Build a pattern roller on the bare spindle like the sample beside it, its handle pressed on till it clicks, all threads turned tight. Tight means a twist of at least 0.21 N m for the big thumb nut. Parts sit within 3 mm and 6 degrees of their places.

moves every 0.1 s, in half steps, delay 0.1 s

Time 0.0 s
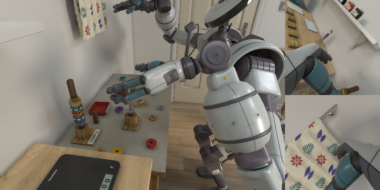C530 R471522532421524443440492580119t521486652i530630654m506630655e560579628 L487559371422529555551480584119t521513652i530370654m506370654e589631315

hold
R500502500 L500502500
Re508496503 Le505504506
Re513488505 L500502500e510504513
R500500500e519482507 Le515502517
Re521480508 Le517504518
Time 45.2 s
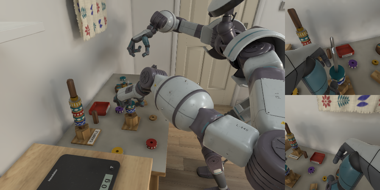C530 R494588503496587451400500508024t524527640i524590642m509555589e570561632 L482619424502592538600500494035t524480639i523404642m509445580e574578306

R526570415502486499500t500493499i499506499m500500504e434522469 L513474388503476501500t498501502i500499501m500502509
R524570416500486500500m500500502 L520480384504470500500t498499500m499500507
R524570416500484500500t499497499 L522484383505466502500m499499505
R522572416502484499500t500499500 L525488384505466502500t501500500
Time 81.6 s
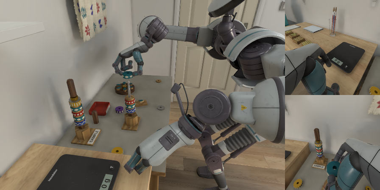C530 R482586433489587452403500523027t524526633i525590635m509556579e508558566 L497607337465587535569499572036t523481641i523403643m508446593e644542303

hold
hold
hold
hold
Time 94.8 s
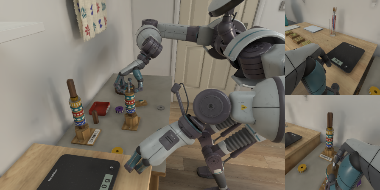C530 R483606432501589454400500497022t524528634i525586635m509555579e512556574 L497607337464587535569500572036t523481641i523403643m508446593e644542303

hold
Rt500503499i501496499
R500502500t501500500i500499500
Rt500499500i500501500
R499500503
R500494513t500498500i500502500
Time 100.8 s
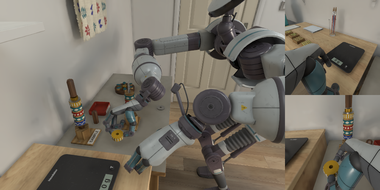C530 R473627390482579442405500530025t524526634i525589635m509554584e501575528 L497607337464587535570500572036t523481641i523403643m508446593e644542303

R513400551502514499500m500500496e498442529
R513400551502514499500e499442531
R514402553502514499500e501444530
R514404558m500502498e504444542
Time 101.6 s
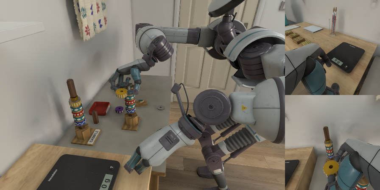C530 R479590414477579444407500537026t524526634i525589635m509556578e504555551 L497607337464587535569499572036t523481641i523403643m508446593e644542303

R518472589499474498500e540496623
R515492570499482498500e535504592
R509506547
R505510520
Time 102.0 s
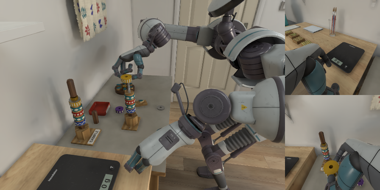C530 R482585430486579441403500524026t524526634i525589635m509556578e510556571 L497607337464587535570500572036t523481641i523403643m508446593e644542303

hold
hold
hold
hold
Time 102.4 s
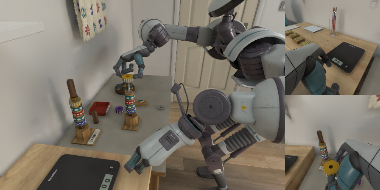C530 R483586431486579441403500523026t524526634i525589635m509556578e511556572 L497607337464587535569500572036t523481641i523403643m508446593e644542303

R500502504497500499500
R501506506496500500500
R502508508493500499500
R502508510491500500500
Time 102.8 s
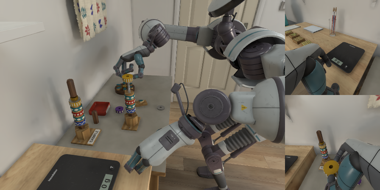C530 R483587432486578439403501523026t524526634i525589635m509556578e512558573 L497607337464587535569500572036t523481641i523403643m508446593e644542303

R502512510491500500500
R502518508493500499500
R502530504e504520509
R500540500e502522504
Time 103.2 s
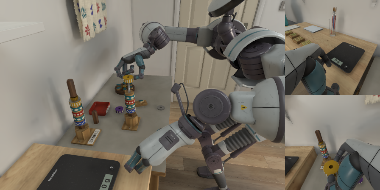C530 R483590433487575435403503523026t524526634i525589635m509556578e513563577 L497607337464587535569500572036t523481641i523403643m508446593e644542303

R500544500e502524504
R500544500e502528504
R500542500e501528502
R500542500e501528502
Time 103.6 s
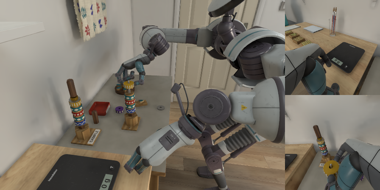C530 R483598433487575435403503523026t524526634i525589635m509556578e513568577 L497607337464587535569500572036t523481641i523403643m508446593e644542303

R500538500e502524504
R500528500e502520499
R500516500e501510502
hold
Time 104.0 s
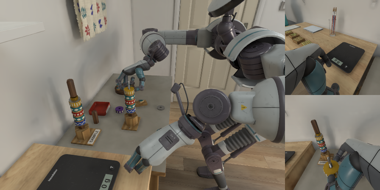C530 R483605433487575435403503523026t524526634i525589635m509556578e514572577 L497607337464587535569500572036t523481641i523403643m508446593e644542303

R500504500500500500500
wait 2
Rt500505498i501495499
R500502500t499500500i500499500
Rt500499500i500501500
R500500500
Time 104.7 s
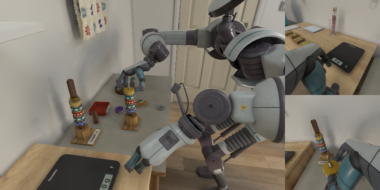C530 R483605433487575435403503523027t525525634i525590635m509556578e514572577 L497607337464587535569500572036t523481641i523403643m508446593e644542303

R501488502t500499500i500501500
R502470504t500498500i500501500
R502444508t500494505i498505505m500500501e502460508
R505424515500498500500t497496505i498506506m500499506e507446514
R505420535503492501500i499504505m500499507e521448541
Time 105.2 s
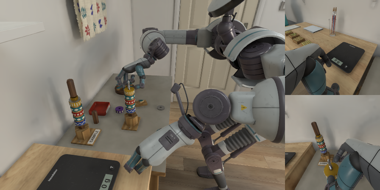C530 R483597434487575435403503523033t524521637i524594638m509556579e514565579 L497607337464587535569500572036t523481641i523403643m508446593e644542303

R510438555504482500500t498500502m500500507e541460567
R521488568507472501500m500500507e556490591
R534536568508466503500t500500501m500500507e563516592
R546572560508464503500t501500500m500499505e564534585
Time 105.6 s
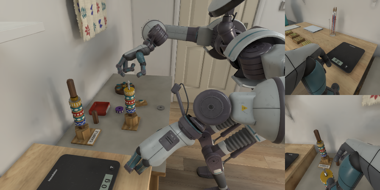C530 R487589445495577437400501510035t522520640i523596641m509555589e524562594 L497607337464587535570500572036t523481641i523403643m508446593e644542303

R549578552510466502500m500499503
R552580549510466502500
R552580549510466502500e560526562
R553580550510464502500e562518561
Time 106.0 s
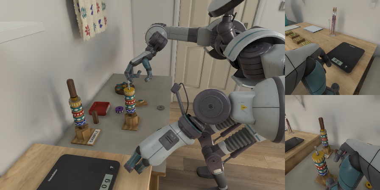C530 R497605456507581442401499486034t523520640i523596641m509554593e536569608 L497607337464587535569500572036t523481641i523403643m508446593e644542303

R552578549510464502500e558514552
R556580544510466502500e554518543
R560578538512466503500e544514537
R566576528512468503500e532512525
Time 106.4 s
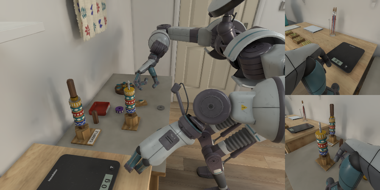C530 R509621466518585451407498463034t523520640i523596641m509554593e546572617 L497607337464587535569500572036t523481641i523403643m508446593e644542303

R570576518512470503500e518512514
R560576509510476502500
R544576504507482501500
R525564501504490498500
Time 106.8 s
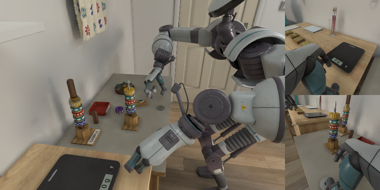C530 R522636470524589462416499446034t523520640i523596641m509554593e549577619 L497607337464587535569500572036t523481641i523403643m508446593e644542303

R509544500
R500522500
R500508500
hold
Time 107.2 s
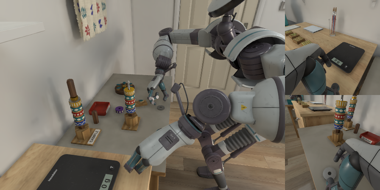C530 R524644470525589463417500443034t523520640i523596641m509554593e549580619 L497607337464587535569500572036t523481641i523403643m508446593e644542303

hold
hold
R502508495
R506516490
R509526487
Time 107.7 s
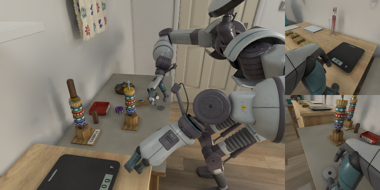C530 R525646469525589463417500444034t523520640i523596641m509554593e549582618 L497607337464587535569500572036t523481641i523403643m508446593e644542303

R508528489
R504528494e497518493
R501524497e497510495
hold
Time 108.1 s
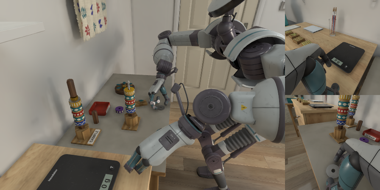C530 R525651467525589463417500444034t523520640i523596641m509554593e548585617 L497607337464587535569500572036t523481641i523403643m508446593e644542303

R502506499
hold
hold
R502506499t501503494i501497494
R502508499t501505494i501495494
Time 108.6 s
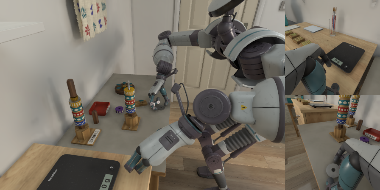C530 R526652467525589463417500444033t523521638i524595640m509554593e548586616 L497607337464587535569500572036t523481641i523403643m508446593e644542303

R502508499i501495495
R502504499t500503498i500495499
R502504499i500495500
Rt500502500i500495500
